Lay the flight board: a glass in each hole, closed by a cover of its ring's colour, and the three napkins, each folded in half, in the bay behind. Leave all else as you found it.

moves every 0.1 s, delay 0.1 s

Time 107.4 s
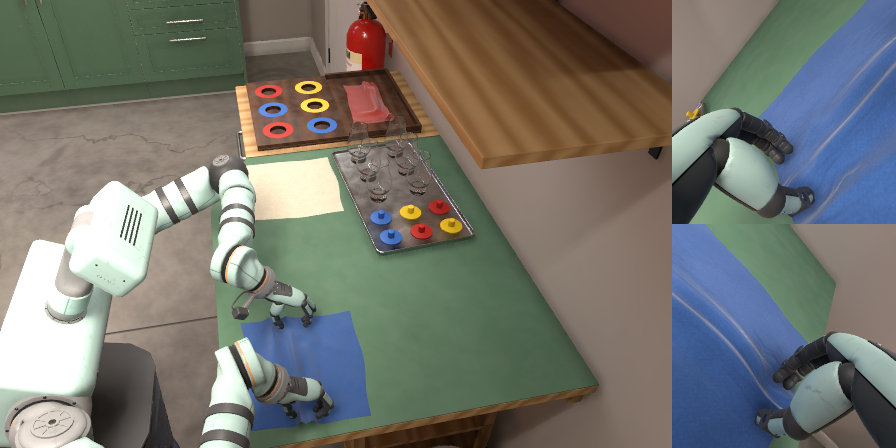C540 R484728395501600500599499516031t513517604i517559605m504561605e448688317 L476728446502600500401502484039t513487604i518435605m503436605e438684515

Rt500501500i500503500m500502500 Lt500492500i500505500m500503500
Rt500500501i500503500 Lt501484498i500509498m501505499
Rt500501500i500502500m500501500 Lt501482497i500511498m501506499
Lt501482497i500509498m500505499
Rt500503500i500498500m500498500 Lt501484497i500506499m500504499
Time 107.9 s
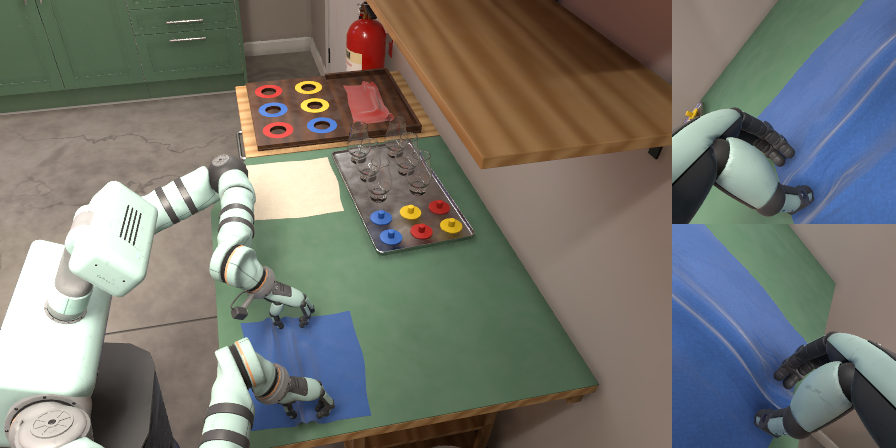C540 R485728395501600500599499516033t513516604i518561605m504562605e449688317 L475728446501600500401501484024t513479604i517444604m504441604e438684515

Rt500505500m500499500 Lm500504499
Rt501511498i500494499m500498499 Lt501495499i500501500m500503500
R500503500t501518496i500491498m500496499 L500501501t500501501i500499501m500502501
Rt502519496i500492498m500496499 Lt500504501i500498501
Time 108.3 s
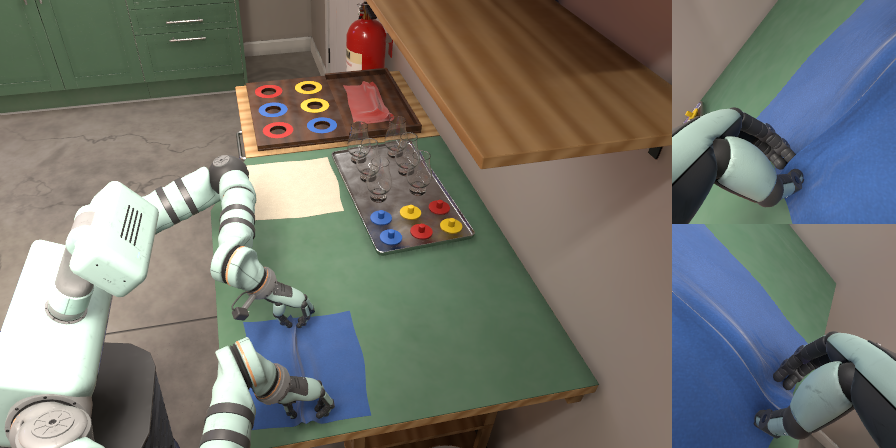C540 R485728395501600500599499516030t512517604i517557605m504560604e449688317 L476728446501600500401502484009t514468602i517448603m504444603e438684515

Ri500494498m500496499 Lt499505502i500498501
Rt501510498i500498500m500498500 Li500498501
Rt500502500i500501501 Lt499505501i500497501
Rt500499501i500503502m500499501
